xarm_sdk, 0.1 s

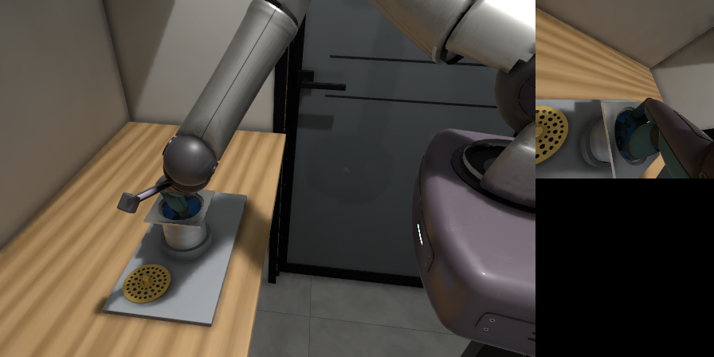R 553 -70 87, -8 -15 -99, 83 -55 2, 2, tips 15 34 124, 16 58 125, 7 44 66, -9 41 59, -21 40 53. Camera 238 385 568, 23 -78 -59, -95 -30 2
arm.set_servo_cartesian([553.0, -70.2, 87.2, 179.1, 9.8, 56.4])
arm.set_gripper_position(14)
arm.move_thumb(14.8, 34.5, 124.0)
arm.move_index(15.8, 58.0, 125.2)
arm.move_middle(6.6, 44.1, 65.5)
arm.move_ring(-9.5, 41.1, 58.7)
arm.move_little(-21.2, 40.3, 53.4)

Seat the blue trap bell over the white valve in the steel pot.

arm.set_servo_cartesian([552.9, -70.4, 86.9, 179.1, 9.8, 56.4])
arm.set_gripper_position(0)
arm.move_thumb(15.3, 36.9, 123.5)
arm.move_index(16.3, 56.4, 125.2)
arm.move_middle(6.5, 44.1, 65.3)
arm.move_ring(-9.6, 41.2, 58.3)
arm.move_little(-20.6, 40.0, 53.7)
